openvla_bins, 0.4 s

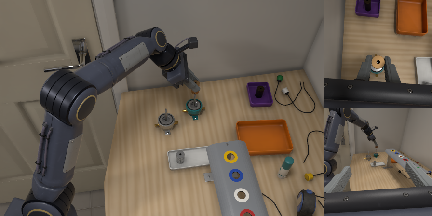R -69 400 561, 24 -73 64, 95 6 -29, 110. L 102 -74 1110, 60 46 66, 4 81 -59, 24. Base. Camera 999, -3 -59 -81

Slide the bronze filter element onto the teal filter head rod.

128 128 128 128 128 128 255 128 131 132 128 128 128 0 128 128 128
